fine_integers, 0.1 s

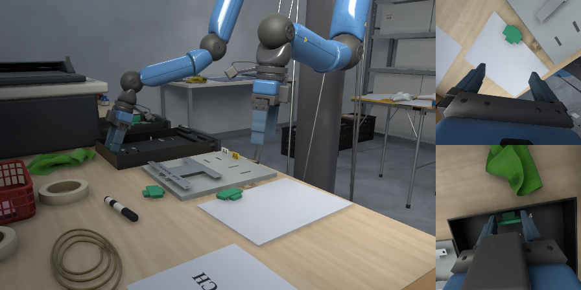R 575 -347 44, 37 -6 -93, -15 -99 0, 53. L 475 222 166, 9 -3 -100, -90 -43 -6, 94. Base. Camera 1053 701 349, -65 -71 -27, -74 68 -1
57493,-34725,4366,30480,-2360,5946,5285,47485,22177,16571,-26367,16665,-1390,9400,0,0,0

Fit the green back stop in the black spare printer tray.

57511,-34732,4331,30500,-2360,5968,5975,47488,22175,16577,-26365,16664,-1393,9400,1,0,0
